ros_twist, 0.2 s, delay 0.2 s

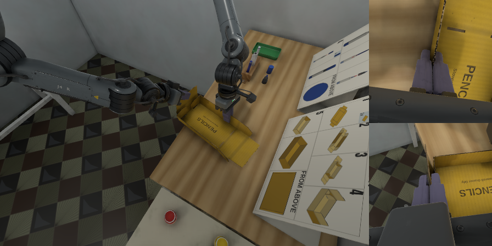R 275 -41 903, 25 72 -65, 97 -22 13, 5. L 457 -10 828, 22 -9 -97, -23 -97 4, 5. Base. Camera 530 -448 1445, -30 45 -84, 86 50 -4

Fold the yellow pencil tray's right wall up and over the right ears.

right_twist: {linear: {x: -0.018, y: 0.006, z: -0.009}, angular: {x: -0.16, y: -0.68, z: 0.03}}
right_gripper: {position: 0.000}
left_twist: {linear: {x: 0.000, y: 0.000, z: 0.000}, angular: {x: 0.00, y: 0.00, z: 0.00}}
left_gripper: {position: 0.000}
cmd_vel: {linear: {x: 0.000, y: 0.000}, angular: {z: 0.00}}
